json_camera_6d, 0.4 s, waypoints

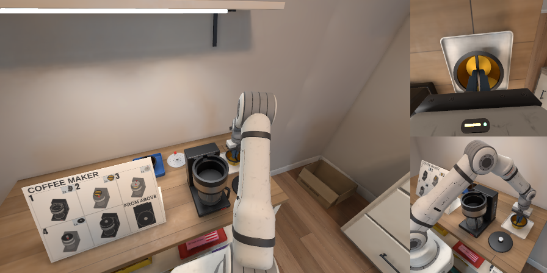R 176 116 953, -1 79 62, 94 -21 27, 5. Base. Camera 731, 0 -79 -62
{"arm": {"position": [0.176, 0.116, 0.953], "rotation": [-0.338, -0.584, 0.738, 0.941, -0.205, 0.268], "gripper": 0.005}, "base": [0.000, 0.000, 0.000]}

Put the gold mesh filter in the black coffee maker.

{"arm": {"position": [0.176, 0.105, 0.944], "rotation": [-0.346, -0.582, 0.736, 0.938, -0.210, 0.275], "gripper": 0.000}, "base": [0.000, 0.000, 0.000]}
